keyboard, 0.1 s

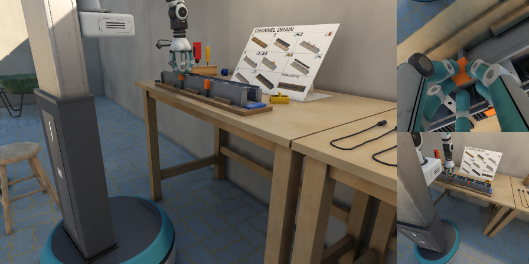R -82 146 1256, 2 100 1, 82 -2 57, 30, tips 0 -21 146, 16 -4 151, 14 20 146, -14 19 146, -15 -5 150. Base. Camera 1100, 0 34 94, 100 1 0

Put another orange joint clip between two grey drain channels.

> f2
